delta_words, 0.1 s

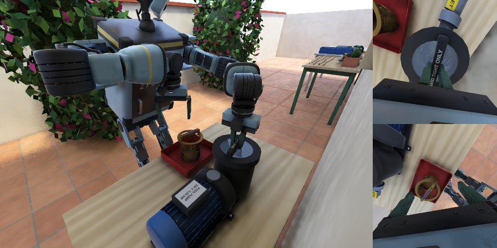R -58 311 605, 1 100 0, -99 1 11, 110. L 169 362 473, -1 100 0, 81 0 -58, 18. Base. Camera 592, -1 50 86, 100 3 0

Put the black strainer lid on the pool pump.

R right 0 L down 2 tipaway 0 close 18 B500500500
